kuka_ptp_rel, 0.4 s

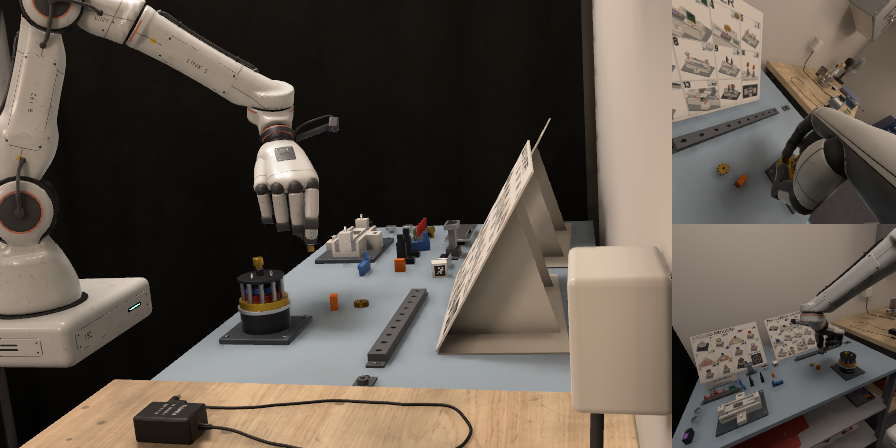R joints -32 10 115 -66 79 98, 536 121 128, 4 -3 -100, 41 -91 5, 2, tips 24 49 154, 25 83 156, 9 62 92, -15 59 82, -31 59 74. Torso joints 506. Base. Camera 948 -1182 424, -26 95 -19, 96 25 -9

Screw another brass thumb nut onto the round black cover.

PTP_REL {A1 6.86, A2 -8.77, A3 8.69, A4 0.14, A5 -0.43, A6 -0.42}
GRIP(0.4)
SET_middle({middle_x 0.0, middle_y 1.2, middle_z -1.1})
SET_ring({ring_x -0.3, ring_y 1.1, ring_z -0.9})
